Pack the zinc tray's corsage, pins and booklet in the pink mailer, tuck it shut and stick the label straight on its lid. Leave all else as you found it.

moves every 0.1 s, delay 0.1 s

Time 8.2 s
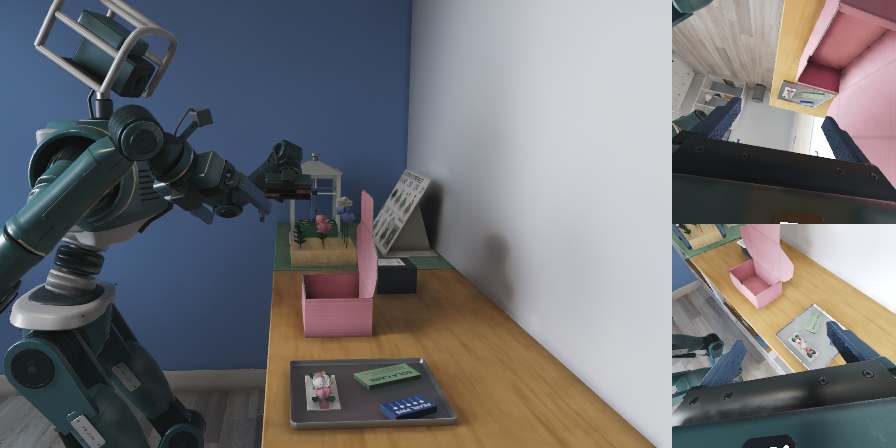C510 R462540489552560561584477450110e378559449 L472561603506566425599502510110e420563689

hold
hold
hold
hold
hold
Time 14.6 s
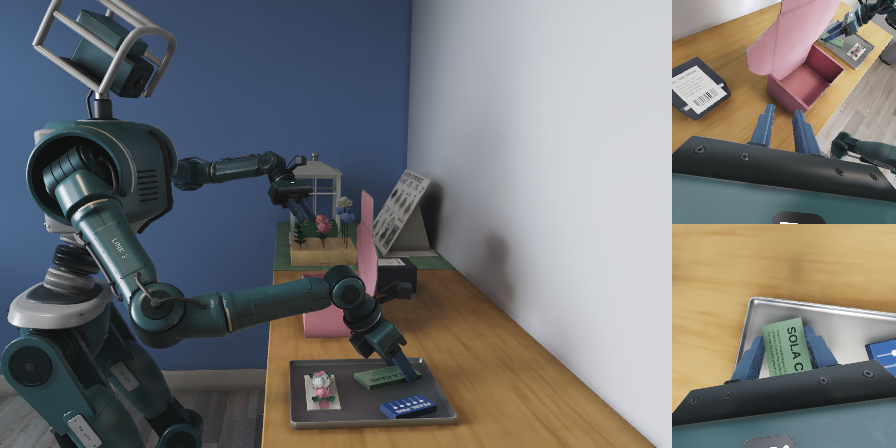C510 R532616514552581526545500411054e430579480 L482567643550561439423500436026e387546707

R498466503
R494456507500501500500
R485458517500503500500
R476467528500505501500e498502501
R470479536499506501500e497508507
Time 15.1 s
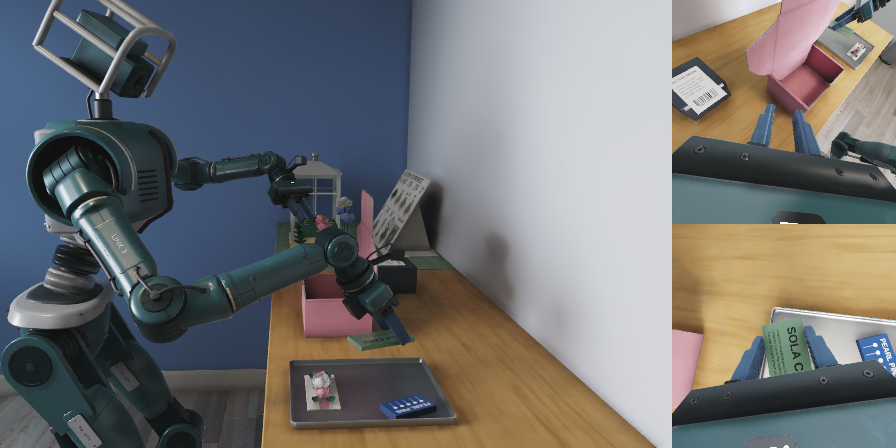C510 R527598519553581525543500409054e432575477 L482567642550561439423500436026e387546707

R470487541499507501500e498511511
R471492546500507501500e502512517
R475492547500507501500e507511524
R479494550500507500500
R483495551499507500500e516503530
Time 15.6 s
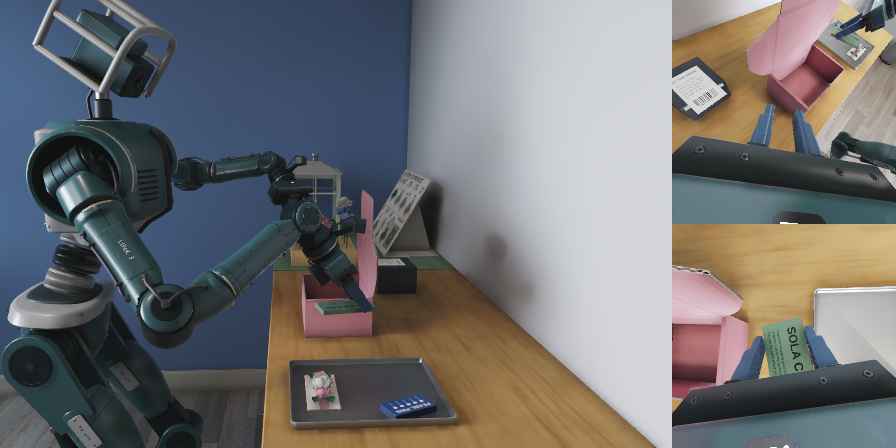C510 R512591542556581518531500405054e432581484 L482567642550561439423500436026e387546707

R487495553500506501500e523492526
R490495554500506501500e529482524
R494497554500506500500e530478526
R496499555500506500500e530475531
R499499556500506501500e529472536
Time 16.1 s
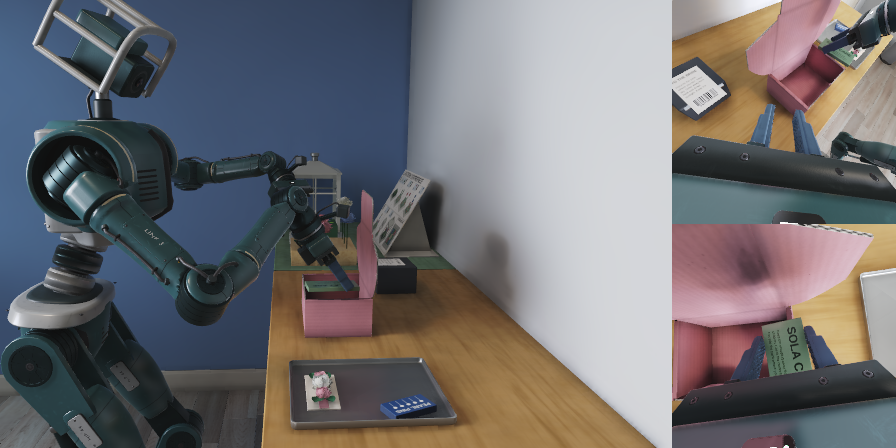C510 R506590570558581511519500402054e444576499 L482567642550562439423500436026e387546707

R501500555500506501500e526470540
R503500553500505500500e522468541
R503500550500505500500e518467542
R503500539e512473533
R502500526501502500500e506482522
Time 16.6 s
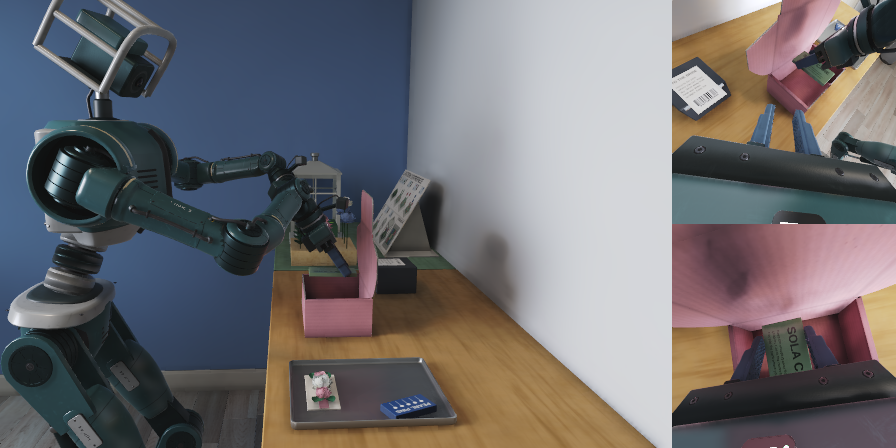C510 R507590597558581505509499400054e456560521 L482567643550561439423500436026e387546707

R501500512e503490510
hold
hold
hold
R504506500500500499500
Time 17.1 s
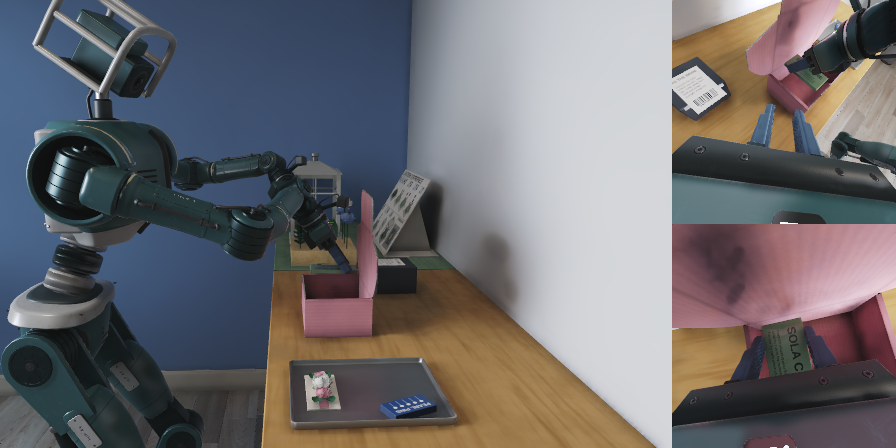C510 R507590602558581505508500400054e458555527 L482567642550561439423500436026e387546707

R508514500500499498500
R507528500
R504539499e497508499
R501545500e496509500
R501543500e495511502
